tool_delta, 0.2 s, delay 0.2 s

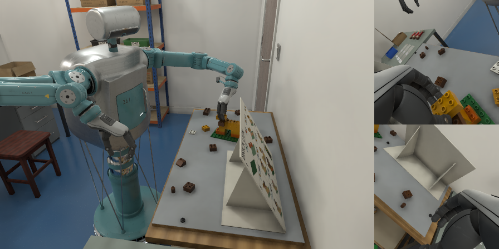R -226 434 647, 0 100 0, 98 0 -18, 43, tips 15 18 125, 21 76 125, 4 76 125. L 158 536 1100, -1 100 -2, 44 2 90, 26, tips 15 -27 124, 22 -67 125, 5 -68 126. Base. Camera 659, -2 47 88, 100 4 0

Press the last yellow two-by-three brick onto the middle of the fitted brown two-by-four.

Ri500500500m500500500 L500500510500500500485t501479494i499514496m500509497 B500500500
